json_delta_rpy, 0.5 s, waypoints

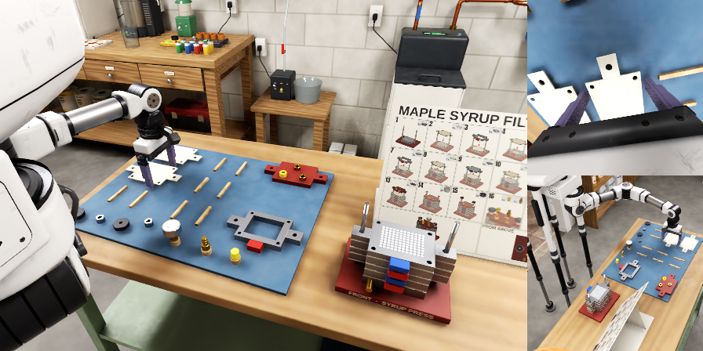R 767 272 28, 0 1 -100, -100 0 0, 100. Base. Camera 130 -317 567, 76 32 -57, 37 -93 -3

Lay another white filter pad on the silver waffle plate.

{"arm": {"position": {"x": 0.1, "y": 0.0, "z": 0.1}, "grip": 0.73}, "base": {"forward": -0.1, "left": 0.0, "turn_left": 0.0}}
